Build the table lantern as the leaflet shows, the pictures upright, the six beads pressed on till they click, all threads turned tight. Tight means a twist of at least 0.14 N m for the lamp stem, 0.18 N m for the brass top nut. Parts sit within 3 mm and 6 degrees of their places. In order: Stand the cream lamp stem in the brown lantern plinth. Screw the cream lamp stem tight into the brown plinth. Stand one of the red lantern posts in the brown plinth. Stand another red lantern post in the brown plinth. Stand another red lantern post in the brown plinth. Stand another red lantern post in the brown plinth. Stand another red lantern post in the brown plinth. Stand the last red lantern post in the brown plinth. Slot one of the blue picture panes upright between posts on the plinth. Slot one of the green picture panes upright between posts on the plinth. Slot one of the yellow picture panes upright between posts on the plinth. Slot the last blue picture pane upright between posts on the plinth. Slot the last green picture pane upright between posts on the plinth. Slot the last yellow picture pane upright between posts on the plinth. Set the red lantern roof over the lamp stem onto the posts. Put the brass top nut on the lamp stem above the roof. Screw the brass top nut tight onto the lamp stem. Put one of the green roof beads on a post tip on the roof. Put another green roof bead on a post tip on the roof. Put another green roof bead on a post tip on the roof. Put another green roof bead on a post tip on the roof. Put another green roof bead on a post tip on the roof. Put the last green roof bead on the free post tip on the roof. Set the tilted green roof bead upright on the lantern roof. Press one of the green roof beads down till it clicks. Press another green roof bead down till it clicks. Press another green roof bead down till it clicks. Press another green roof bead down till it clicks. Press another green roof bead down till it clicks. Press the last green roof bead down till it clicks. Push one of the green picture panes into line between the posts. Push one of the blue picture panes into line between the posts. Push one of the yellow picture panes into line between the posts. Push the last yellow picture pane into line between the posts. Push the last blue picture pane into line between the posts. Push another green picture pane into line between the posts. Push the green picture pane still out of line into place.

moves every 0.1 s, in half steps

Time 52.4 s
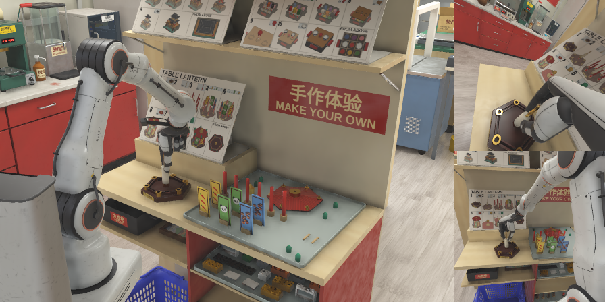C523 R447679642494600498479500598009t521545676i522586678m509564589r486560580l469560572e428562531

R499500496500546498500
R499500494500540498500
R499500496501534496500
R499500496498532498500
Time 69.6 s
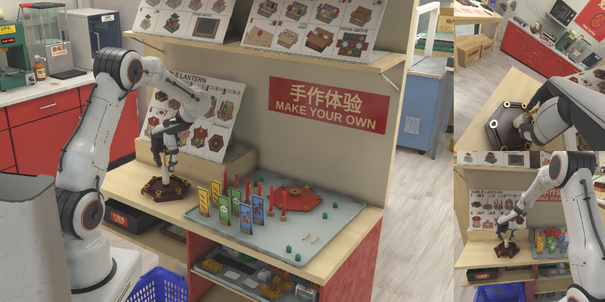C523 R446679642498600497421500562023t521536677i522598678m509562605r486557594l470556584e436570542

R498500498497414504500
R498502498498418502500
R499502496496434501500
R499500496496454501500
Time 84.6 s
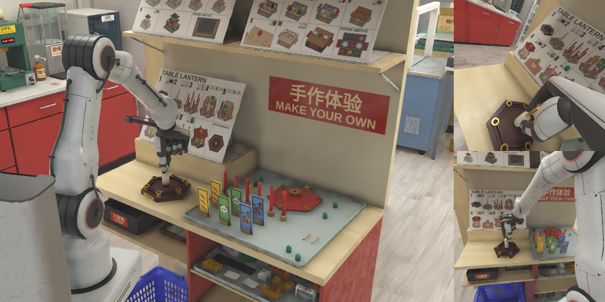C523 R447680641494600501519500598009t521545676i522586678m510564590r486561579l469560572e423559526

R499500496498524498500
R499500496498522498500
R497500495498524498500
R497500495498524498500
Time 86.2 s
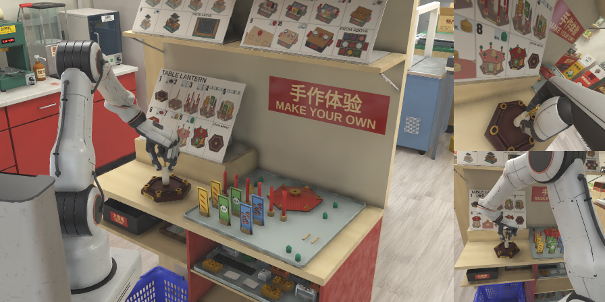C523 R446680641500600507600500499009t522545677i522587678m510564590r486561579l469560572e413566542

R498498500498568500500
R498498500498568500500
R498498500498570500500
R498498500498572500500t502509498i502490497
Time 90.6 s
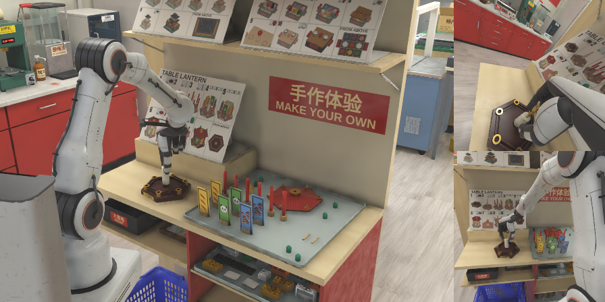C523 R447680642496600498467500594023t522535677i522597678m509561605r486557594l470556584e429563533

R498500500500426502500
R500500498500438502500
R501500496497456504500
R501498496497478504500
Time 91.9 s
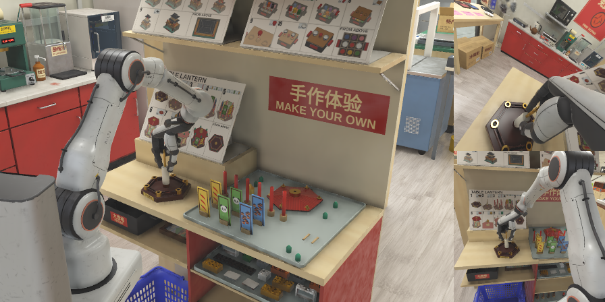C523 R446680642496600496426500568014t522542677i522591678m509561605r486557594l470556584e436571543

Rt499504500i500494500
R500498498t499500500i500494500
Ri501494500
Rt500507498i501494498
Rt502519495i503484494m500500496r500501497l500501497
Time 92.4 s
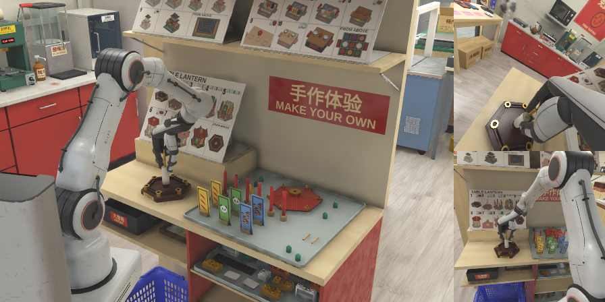C523 R446680642496600496426500568010t521543677i522586679m509562605r486557594l470556584e436571543

Rt503529491i504474490m500499495r500500496l501500496
R501498496t503530490i505472489m500500495r500500496l501501496
Ri505471489m500500495r500500496l501501496
Rm500500495r500500496
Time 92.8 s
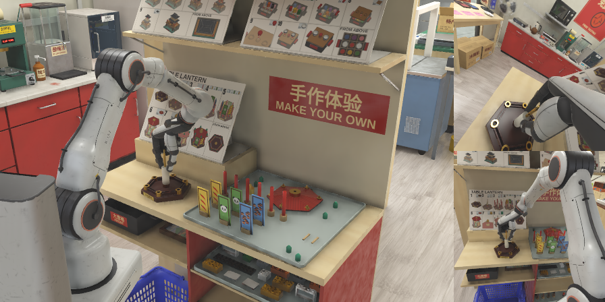C523 R447680642496600496426500568007t521545676i523586678m509562599r486557588l470557579e436571543

Rm500500496r500501496l500501497
Rm500500496r500501496l500501497
Rm500500496r499501496l500501497
R500498498500502498500t504529490m500500496r499501496l500501497
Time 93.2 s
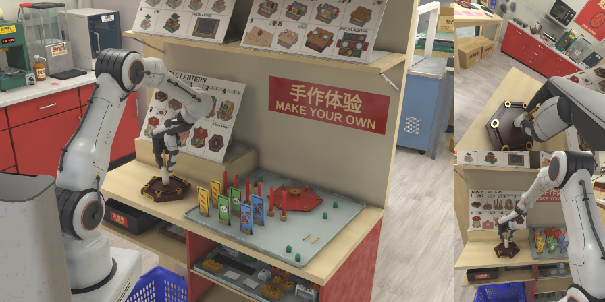C523 R447680642496600496426500568007t521545676i523586678m510562593r486558583l470558575e436571543

R500502498500514498500
R501504496500528500500m500502498r500502498l500501498
R501508496500536500500
R501508496500536500500
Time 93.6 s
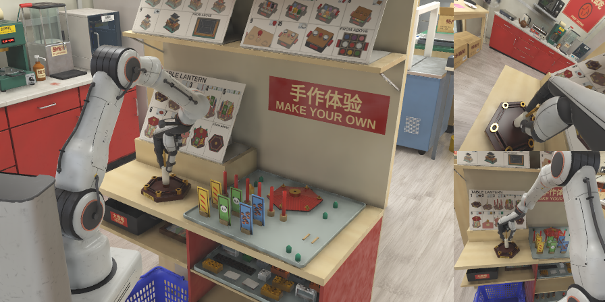C523 R447680642495600497440500580008t521545676i523585678m510563590r486560580l469560572e434567539

R499506496500536498500m500501499r499501499
R499506496500536498500
R499506496500534498500
R499506496498534498500
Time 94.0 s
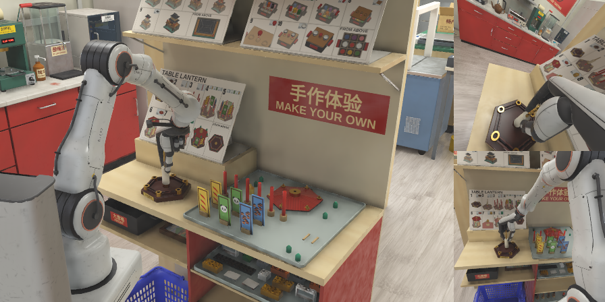C523 R447680642494600498463499593009t521545676i523585678m510564589r485561580l469560572e431563534

R499506496498536498500
R499506494500536500500
R499508494500536500500
R499508496498536498500
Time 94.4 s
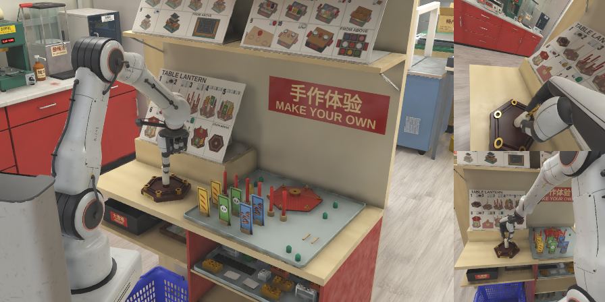C523 R447680642493600500490499599009t521545676i523585678m510564589r485561580l469560572e427561529

R499506494498536498500
R497506493498534498500
R499508494498536498500
R499508494499532496500
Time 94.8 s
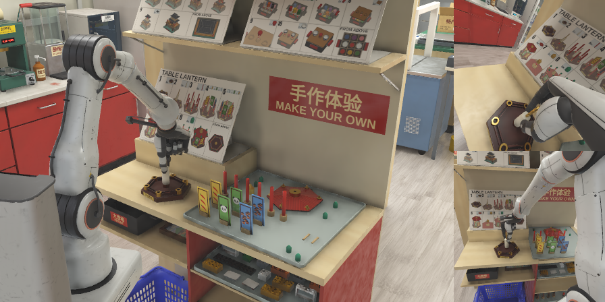C523 R447680641494600501517500599009t521545676i523585678m510564589r485561580l469560572e423559526

R500510492498524491500
R498510489496520489500
R498512487494520491500t505529490
R503512484494526491500
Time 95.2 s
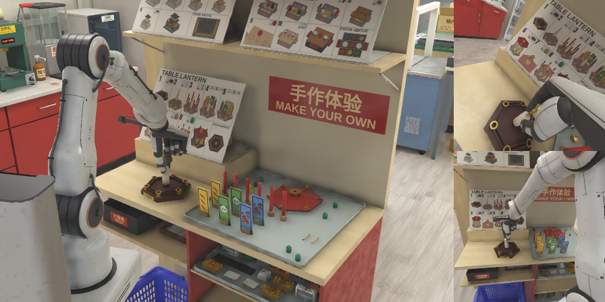C523 R447680641499600501534499594008t521546676i523586678m510564589r485561580l469560572e420558525

R504508489496540497500
R503506494502558509500
R501508496504560509500
R501508494502548502500
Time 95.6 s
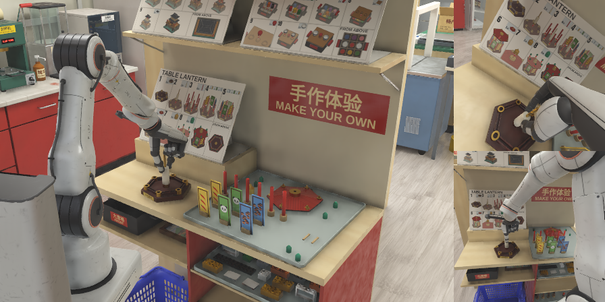C523 R446680641496600504564500577008t518546676i523586678m510564589r485561580l469560572e418558526

R501508494498540500500t509528490i504471488
R501508494498536500500
R501510494496536499500t512528490
R501510492496536497500
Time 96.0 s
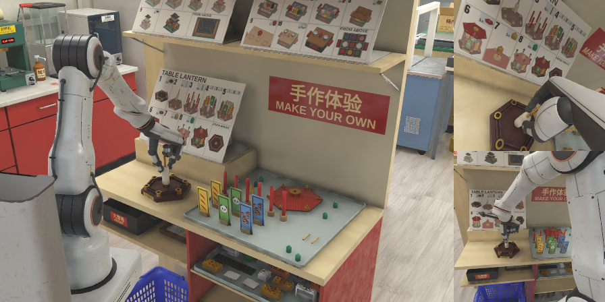C523 R446680641496600506583500556008t516546676i524585678m510564589r485561580l469560572e416559529

R501508492498528498500
R501508492498520500500t514529490
R500498498500494500500
Rt517529490i503473489
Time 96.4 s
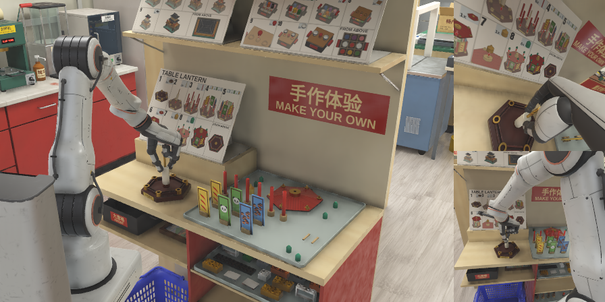C523 R446680642497600506588499548008t515546675i524585678m510564589r485561580l469560572e415560531

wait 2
Rt517530490
Rt511518495i501483494
Rt502503499i500497499
Rt500499500i500501500
Rt501499500i501501500
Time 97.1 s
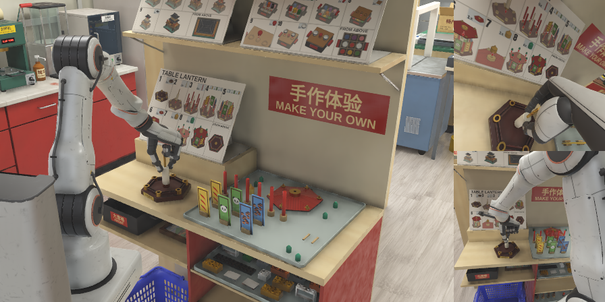C523 R446680642497600506587499550010t514544676i523586678m510564589r485561580l469560572e415560530

Rt501499500i500501500
Rt501498500i500502500
Rt503493500i499508499m500498504r500499502l501498503
Rt504491501i498512500m500499505r500499505l500498505
Rt504494501i498508500m499499508r501496507l501497508
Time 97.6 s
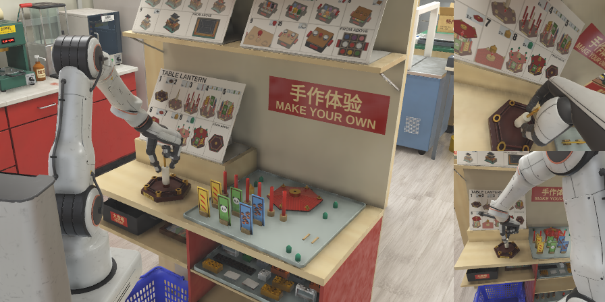C523 R446680641497600506587499550021t518537676i523595678m510563593r485559582l469558575e415560530

Rt503498500m499500509r500498508
Rt502500500m500500505r500499506l500501504
Rm500500503r500501505l501500502
Rm500500503r500500503l501499503
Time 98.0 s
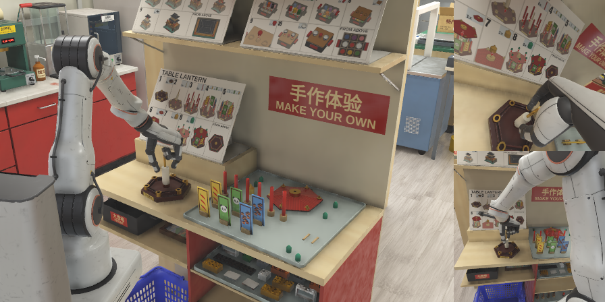C523 R446680641497600506587499550025t521535676i522599678m509562600r486557591l469557582e415560530

Rr500500502
Rm500500503
R500500498498500500500m500500503r500500501l500500501
R496500499491500496500
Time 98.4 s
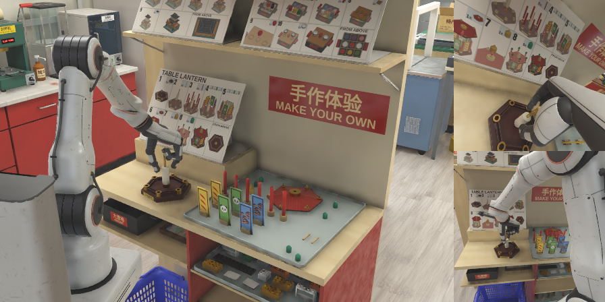C523 R446680641497600506587500550024t521535676i522599678m509562604r486557593l470556584e415560531

R494500501487500493500
hold
hold
hold
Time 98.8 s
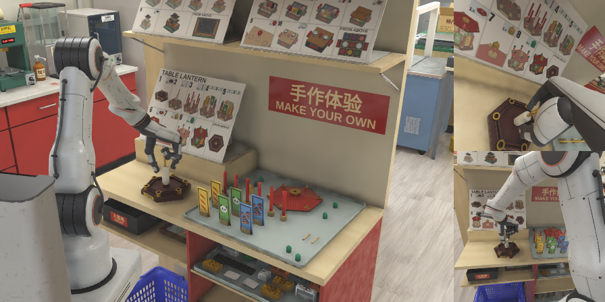C523 R446680641500600500587500549025t521535676i522599678m509562605r486557594l469556584e415561533

Rt501504500i500496500
Rt501505500
Ri500496500
Rt500504500i500496500
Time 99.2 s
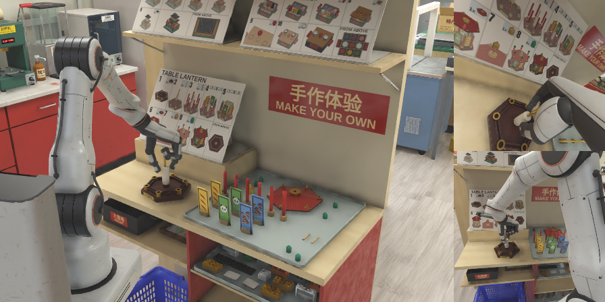C523 R446680641500600500587500549018t521540676i522595678m509562605r486557594l469556584e415561533

Rt500503500i500496500
Rt500503500i500496500
Rt500503500i500495500
Rt500503500i500495500
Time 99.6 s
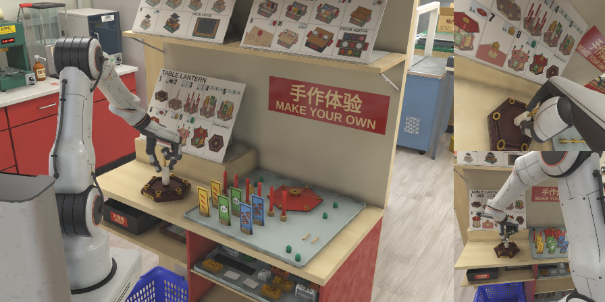C523 R446680641500600500587500549011t522544676i522590678m509562605r486557594l469556584e415561533

Rt500504500i500498500
Rt500504500i499500500
Rt500506498i501491497m500500499r500500499l501500499
Rt501517495i503479494m500500495r500500496l501501496
Rt502527490i505470489
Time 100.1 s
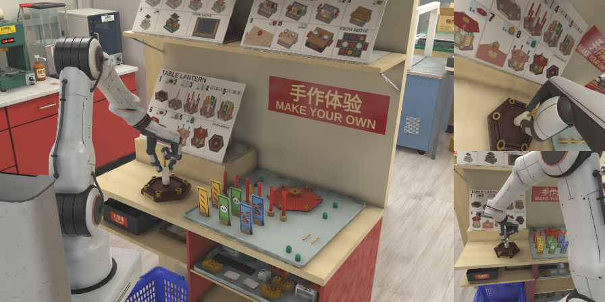C523 R446680641500600500587500549008t522546676i522587678m509563603r486557591l470556582e415561533

Rt502527490i505471489m500500495r500500496l501501496
Rt502528490i505471489m500500495r500500496l501501497
Rr500500496l501501497
Rm500500496r500501496l500501497
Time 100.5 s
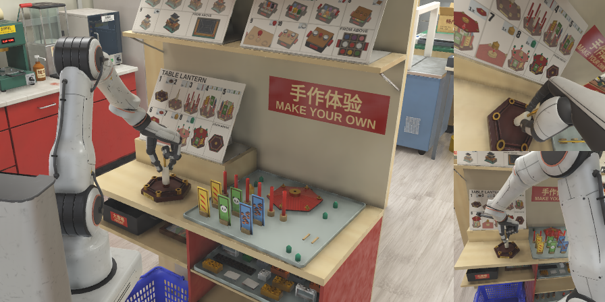C523 R446680641500600500587500549008t522547676i522587678m509564600r486557586l470558577e415561533

Rm500500496r500501496l500501497
hold
R498496500m500500496r499501496l500501497
R498488500
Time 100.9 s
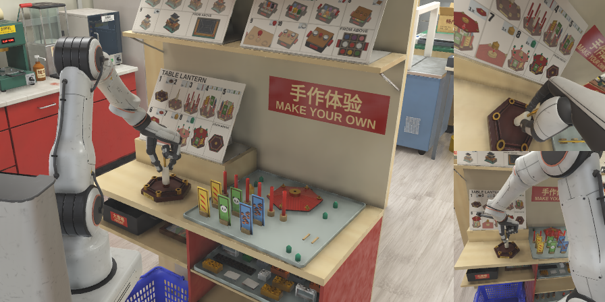C523 R446680641500600500587500549008t522547676i522587678m509564597r486558582l469559574e415561533

R497482495m500500496r500502498l500501498
R488480486500496500500m500500496r500502499
R484480477500494500500
R482482474500492498500m500500496r499502499
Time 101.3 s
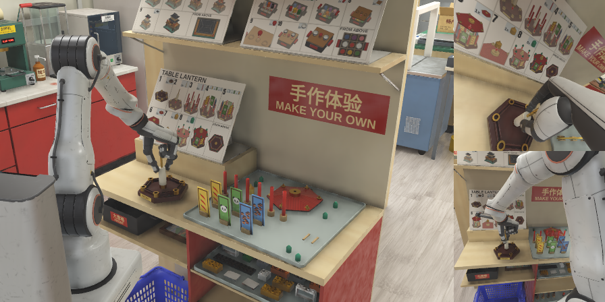C523 R443679638500600500585500552009t522546676i522586678m509565593r486560580l469560572e414560530

R487476481500494500500
R492478488500496500500
R497482495m500499498
hold
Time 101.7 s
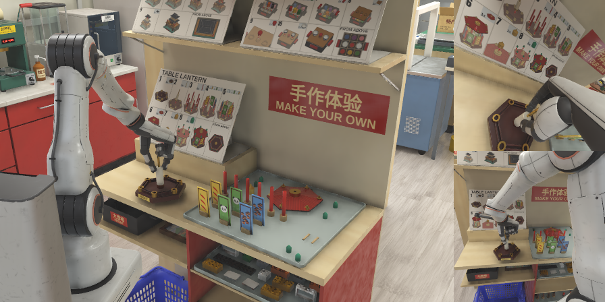C523 R441678636500600500584500554008t521546676i522586678m509564590r485561580l469560572e413558526

hold
hold
hold
hold
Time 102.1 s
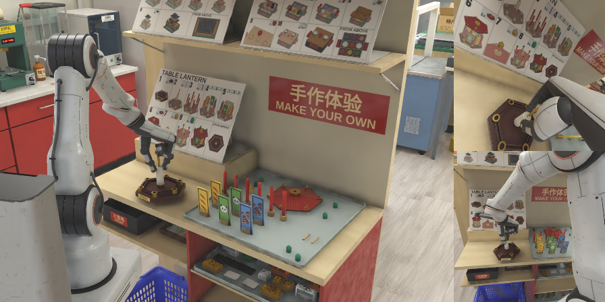C523 R442678636500600500584500554008t521546676i522586678m510564589r485561580l469560572e413558526

hold
hold
hold
hold
R501496496
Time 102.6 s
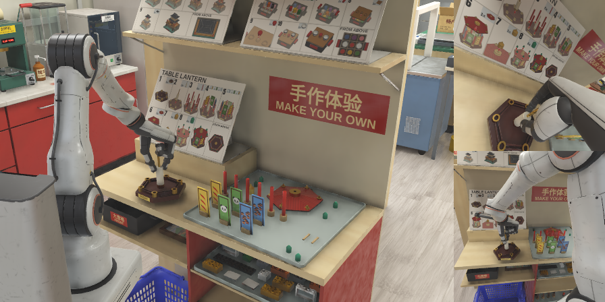C523 R442678636500600500584500554008t521546676i522586678m510564589r485561580l469560572e414558526

R501500496
R501502496
R500498498
R500496498
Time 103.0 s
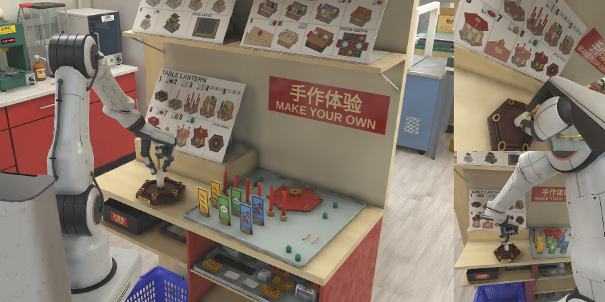C523 R442680636500600500584500554008t521546676i522586678m510564589r485561580l469560572e414559527

R500498498
hold
hold
R500490498
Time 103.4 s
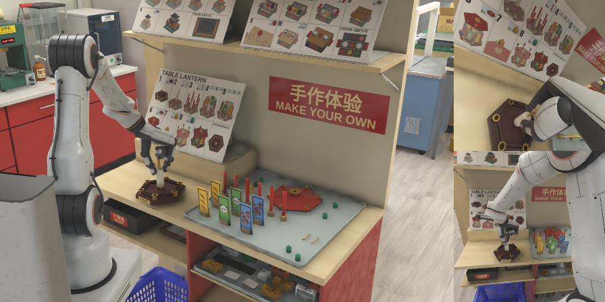C523 R442680636500600500584500554008t521546676i522586678m509564589r485561580l469560572e414559527

hold
hold
R500490498
R500488498
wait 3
Rt503527491i505473490
R501498496t501513496i502487496r501500500l499500500
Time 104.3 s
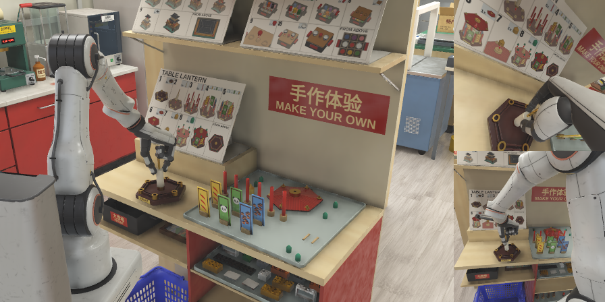C523 R442680636500600500584500554008t521546676i522587678m509564589r485561580l469560572e414559527

Rt499500500i499500500
Rt500499500i499501500
Rt500499500i500501500
Rt500499499i500501499r499500500l501500500
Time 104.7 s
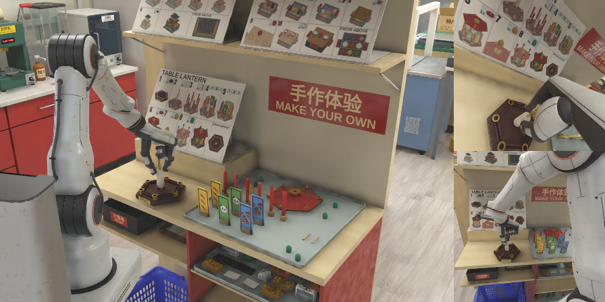C523 R442679635500600501584500554012t521543677i522589678m509564589r486561580l468560572e414558527

Rt500498500i500503500
Rt500491500i499509500m500501505r499498505l502498504
Rm500500508r500498505l502497507
Ri500505500m500498510r500496506l501498504
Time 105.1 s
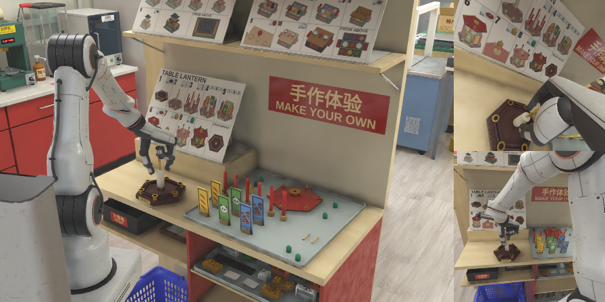C523 R442678635500600501584499554024t521535677i521597678m509563593r486559585l469557578e414558526

Rt500499500m499499517r500498507l501497505
Rm499500516r500499506l501498504
Rm499502515r500501505l501499504
Rm500502509r500500503
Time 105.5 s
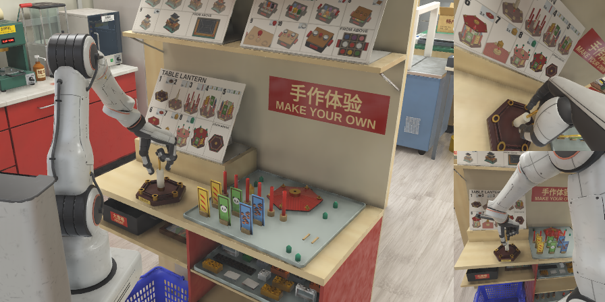C523 R442679635500600501584499554024t521535677i522598678m508562609r486557592l470555583e414558527

Rr500500502l500500502
Rm500501505
Rm500501504r500500501l500501501
hold
R500498498m500501502
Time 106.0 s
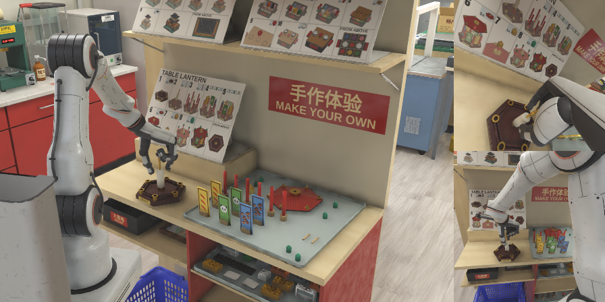C523 R442678635500600501584499554025t521535677i522598678m509562613r486557594l469556584e414558526

R503482496i499499500m500500497
R515474495498494500500t501506500i500493500m500500493
R536472491498486500500t500512500i500488500m500499493
R564482484498478502500t500505499i500495499m500499495r500500499
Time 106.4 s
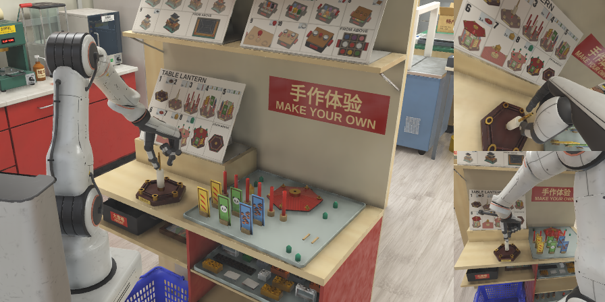C523 R447673635500600500580500560012t521543677i522589678m509562607r486557594l470556584e415557523

R585486481500468502500t501514497i502486496m500499495r500501496l501500497
R589492480500466502500t500502500i500498500m500500499r500501500l501500500
R579494482500470500500m500500501r500500502
R570494485500474500500t500498501i500502501r500500502
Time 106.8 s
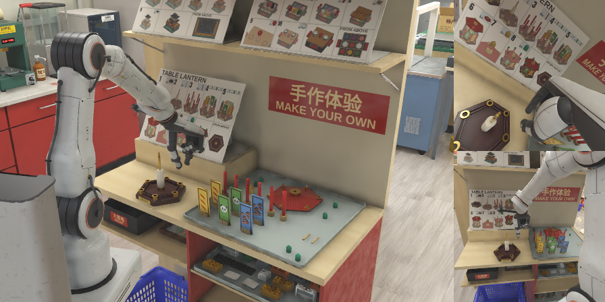C523 R465672631500600499563501578006t521547676i522586678m509562605r486557594l470556584e420556518

R563494487502476500500t501511497i502488496m500500497r500500497l500500498
R557494488502478500500t500500501i500499500m500500501r500499500l500500501
R553494488500480500500t500503499i500498499m500500499r500500499l500500499
R553494488500480500500t499494501i498507502m500500502r500500502l500500501
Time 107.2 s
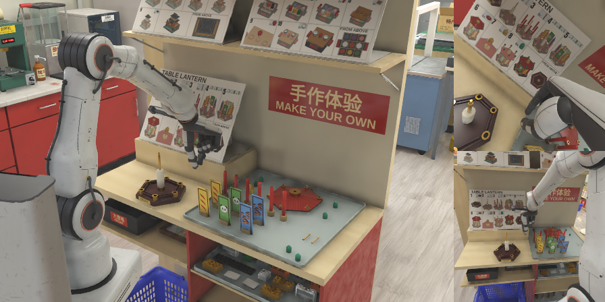C523 R478670629500600499549501587000t522551675i523581676m509562604r486557592l470556584e424556518

R553494490502480500500
R553494490502480500500
R553494490500478498500t500499501
R557494490502478498500
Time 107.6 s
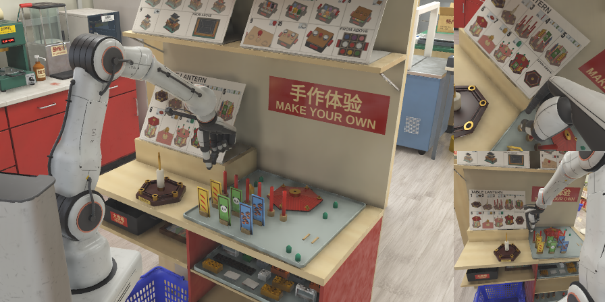C523 R490669627500600499535501594006t521547676i522585678m509562606r486557594l470556584e430558520

R563494489502476500500
R553496490500478500500
R532504494500486500500
R511508498
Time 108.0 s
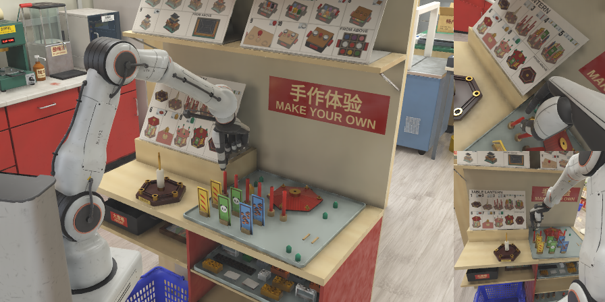C523 R500670626500600499522501597006t521547677i522585678m509562606r486557594l470556584e437560523

R502506498
hold
hold
hold
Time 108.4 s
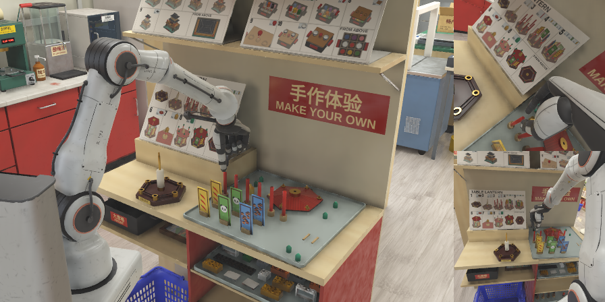C523 R500671626500600499523501597006t521547677i522585678m509562606r486557594l470556584e437561523

R498514500502498500500
R498532500
R498538498
R500530500
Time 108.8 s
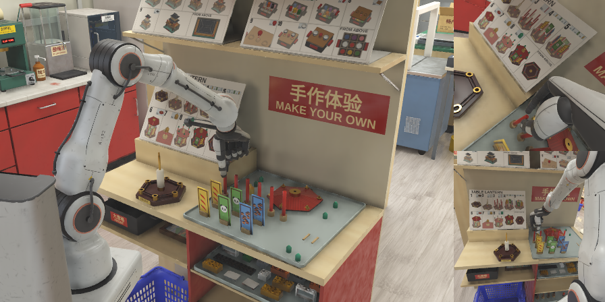C523 R500677626500600500522500598006t521547677i522585678m509562606r486557594l470556584e439562525

R498518498
hold
hold
Rt500503500i500499500
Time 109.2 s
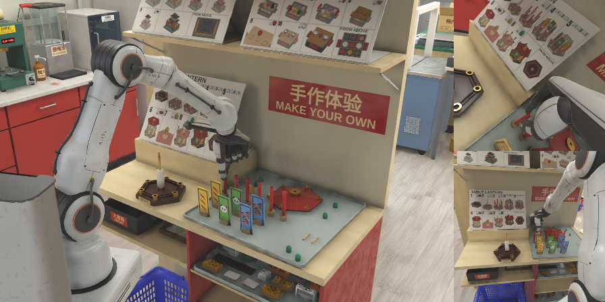C523 R500679626500600500522500598006t521547677i522585678m509562606r486557594l470556584e440563526

Rt500506500i500496500
hold
Rt500505500i500496500
Rt500501500i500499500
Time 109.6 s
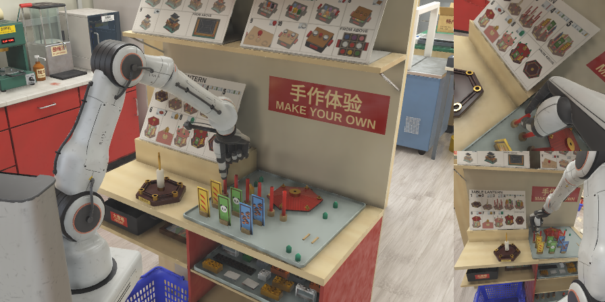C523 R500679626500600500522500598000t521552677i522582678m509562606r486557594l470556584e440563526

Rt501505498i501496498m500500498r500500498l500500499
R500496498t501507497i501493497m500499495r500500496l501500496
R500480500i501494498r500500496l501501496
R498462500t501507498i501493498m500500495r500500496l501501496
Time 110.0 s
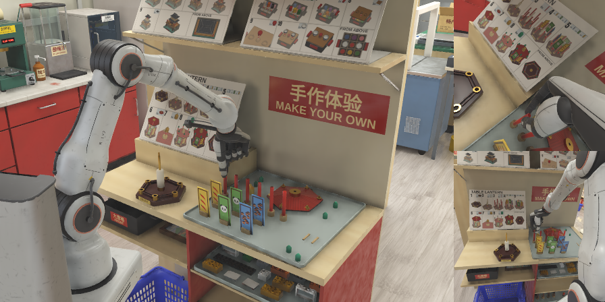C523 R500676627500600500522500598000t521553676i523582678m509561601r486557590l470556580e439562525

R498456498m500500495r500500496l501501497
R498462498t501508498m500500496r500500496l501501497
R500476498i501493498m500500496r500501496l500501497
Rm500500496r500501496l500501497
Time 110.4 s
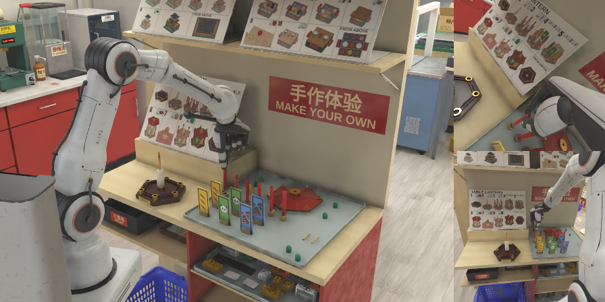C523 R500670626500600500522500598000t521553676i523581678m509562595r486558585l470558576e437561523

Ri501492498m500500496r499501496l500501497
Rm500500496r499501497l500501497
R498496500t501509498m500501497r499501497
R491490504500498500500m500501497r500502498
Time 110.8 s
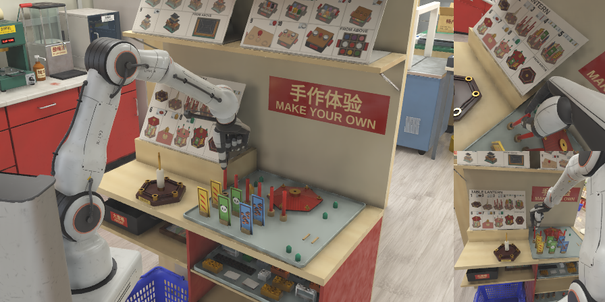C523 R500669627500600500522500598000t521553677i523581678m509563591r486559580l469559573e437561523

R480482510500496500500t501509497i502491497m500502498l500500499
R459482525500490498500r500502499
R438486539502486498500i501491497r499502499
R419490550502482500500
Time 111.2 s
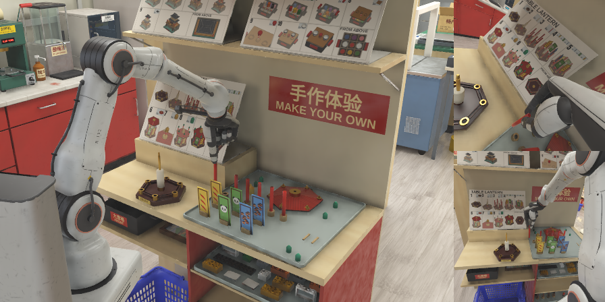C523 R489666634501600501513499599000t521553676i523581678m510564589r486561579l469559572e434560524

R413488553502480500500
R409486550502480500500
R404486545502478500500
R400486534502478500500
